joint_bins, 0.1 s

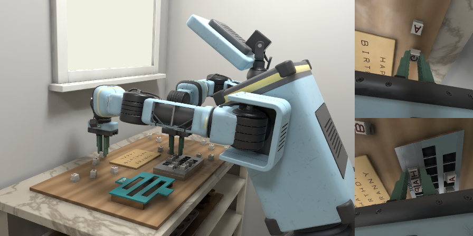R joints 126 15 -97 107 95 -84 -3, 420 -5 64, -1 -1 -100, -100 -8 1, 27. L joints 123 11 -101 46 100 -85 -50, 672 136 51, 0 0 -100, 100 9 0, 17. Torso joints 377. Base. Camera -176 1075 471, 47 -85 -21, -87 -49 5

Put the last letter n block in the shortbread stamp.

129 131 130 126 130 125 119 63 132 132 130 140 128 126 136 28 128 128 128 128
